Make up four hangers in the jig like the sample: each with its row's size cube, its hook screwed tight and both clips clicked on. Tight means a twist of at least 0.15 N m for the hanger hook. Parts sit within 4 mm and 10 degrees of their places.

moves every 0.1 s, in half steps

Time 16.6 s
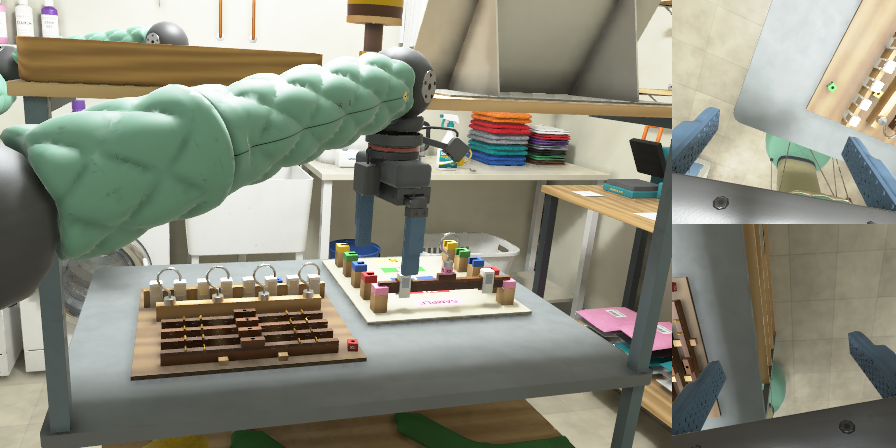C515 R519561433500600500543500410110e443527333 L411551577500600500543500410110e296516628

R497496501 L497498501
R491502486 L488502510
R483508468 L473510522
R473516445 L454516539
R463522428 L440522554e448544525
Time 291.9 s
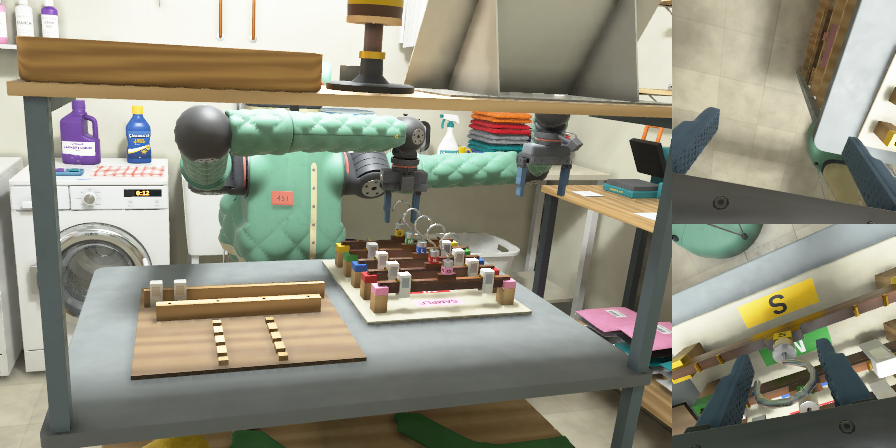C515 R545596613500600500597500523057e433539554 L635577626500600500403500474110e661574737

R497498501500398500500e510526494
R499498502500398500500e510524494
R498496504500394500500
R497498501500392500500e514552487
R497498501500396500500
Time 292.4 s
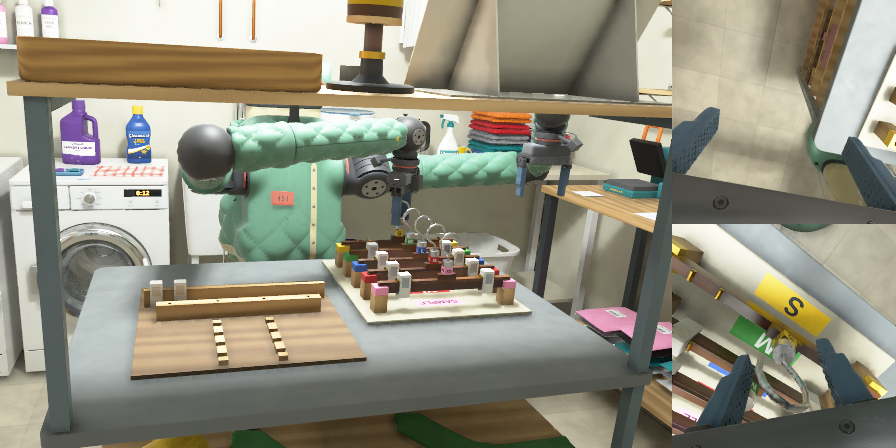C515 R545596613500600500533500594057e435548552 L635577626500600500403500474110e661574737

R497498501501428498500e510532494
R497498501500474500500
hold
hold
R497498501501502498460
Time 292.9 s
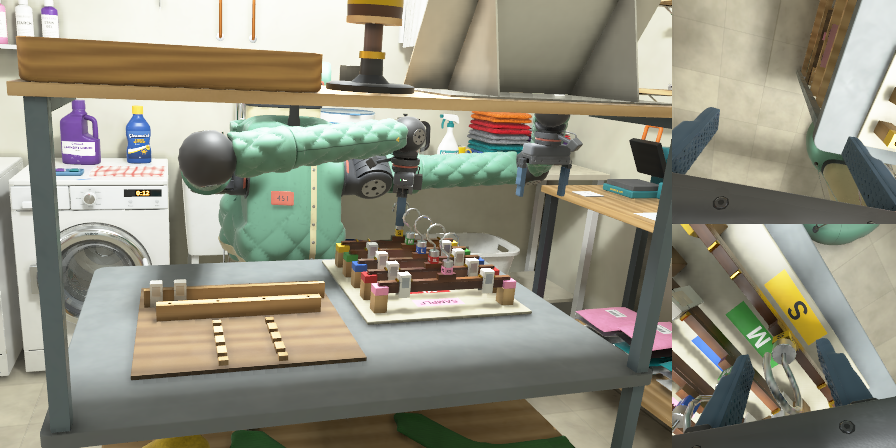C515 R545596613499600500512500599057e436551551 L635577626500600500403500474110e661574737

R497498501501506498460
R497496501500516500460
R498496504500526500467
R498498504500546500500
R497498501500566500500e501476507
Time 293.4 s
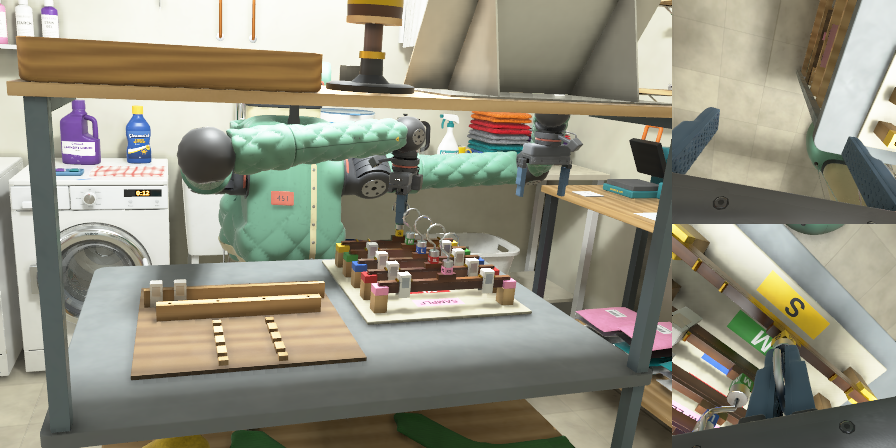C515 R545596613500600500540500592004e435549551 L635577626500600500403500474110e661574737

R497498501500584500500
R496498503500596500500
R496498503500604500500e500460513
R497498501500606500500
R497498501500602500500e501460514
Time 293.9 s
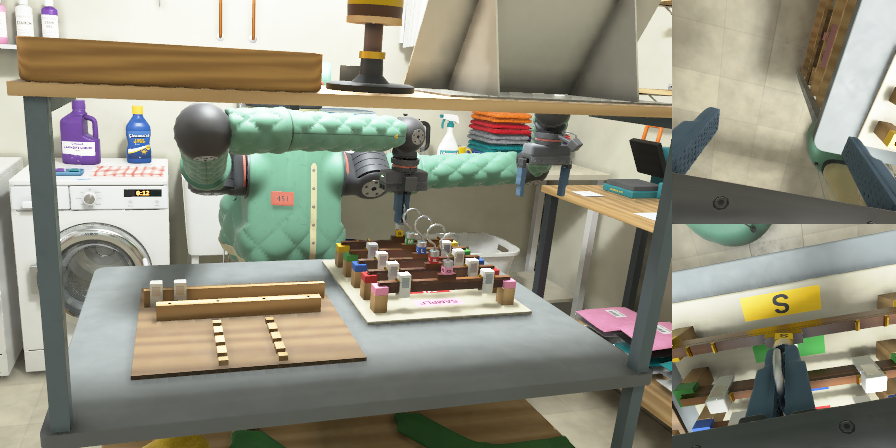C515 R545596613500600500598500522004e433538554 L635577626500600500403500474110e661574737

R497498501500606500500
R498498504498604499500e504458518
R498498504500604500500e504452522
R497498501500602500500
R497498501500604500500e505452525
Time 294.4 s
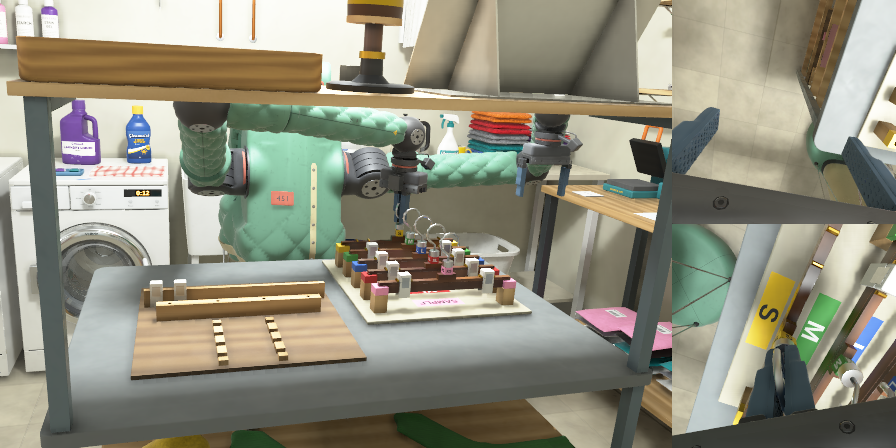C515 R545596613500600500578500438004e431524560 L635577626500600500403500474110e661574737

R497498501500604500500
R496498503500604500500e507450529
R496498503500604500500
R497498501500604500500e510446537
R497498501500606500500
